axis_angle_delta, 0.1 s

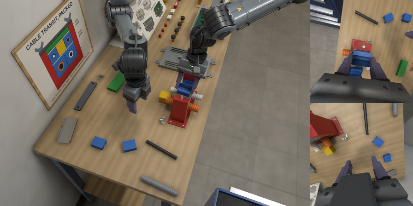R 421 -289 181, 0 0 -100, 70 -71 0, 60. L 394 -98 178, 17 -24 -95, -58 -81 11, 50. Base. Camera 926 -366 894, -56 15 -81, 27 96 0

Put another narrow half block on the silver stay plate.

left position: -0.1 -0.1 -0.9; rotation: 0.86 0.50 0.01 0.7; gripper: 4.0
base: 0.0 0.0 0.0
